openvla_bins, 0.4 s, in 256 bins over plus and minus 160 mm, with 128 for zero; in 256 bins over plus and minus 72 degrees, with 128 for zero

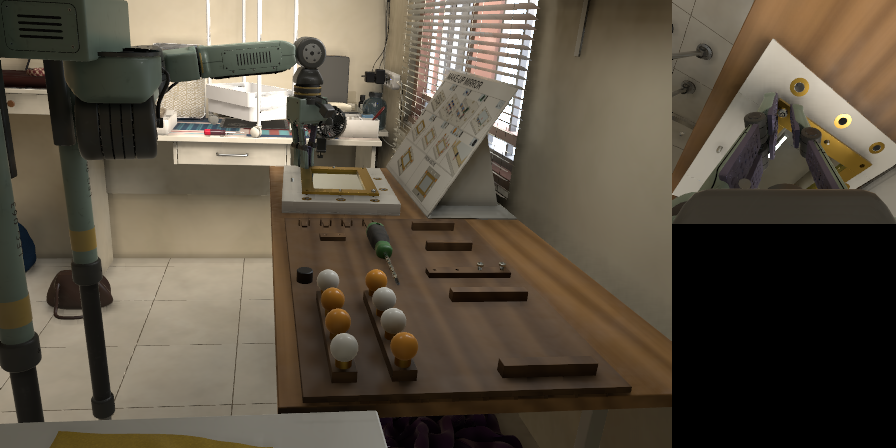R -73 -154 1367, -5 94 33, 75 -19 64, 13. Base. Camera 366, 5 -94 -33

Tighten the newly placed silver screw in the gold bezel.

127 128 129 132 42 98 28 128 128 128
